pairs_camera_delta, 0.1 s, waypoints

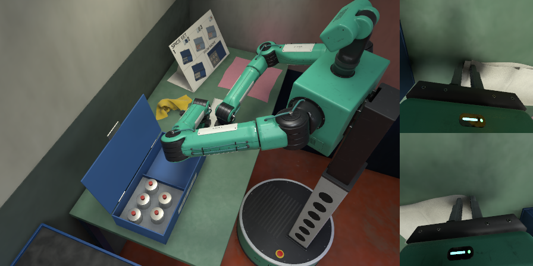R 117 26 1602, 2 57 82, -36 77 -53, 20. L 12 0 1623, 5 58 81, 36 -77 53, 18. Base. Camera 2135, -1 -62 -78

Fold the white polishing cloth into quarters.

R: position x=+0 y=-1 z=+4 rotation rx=+0.3 ry=+0.3 rz=-0.2 grip=-1 | L: position x=+2 y=+0 z=+3 rotation rx=-0.1 ry=+0.1 rz=+0.1 grip=-1 | base forward=+0 left=+0 turn_left=+0.0
